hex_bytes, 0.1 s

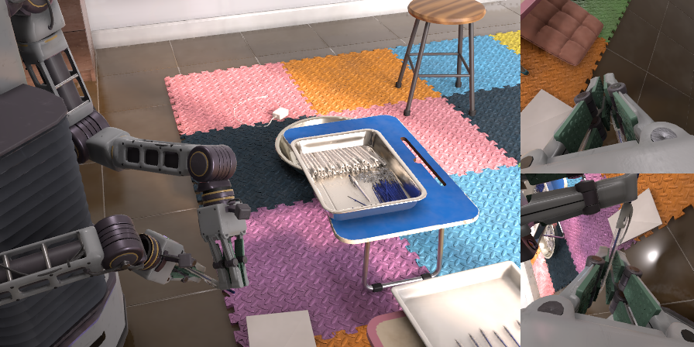R -170 837 914, 41 75 52, -46 66 -59, 8. L -79 826 870, 16 77 -61, -55 -45 -71, 5. Camera 1252, -2 56 83, 100 3 0

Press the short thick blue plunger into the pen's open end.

800800800800800800FF9800800800800800800D2D
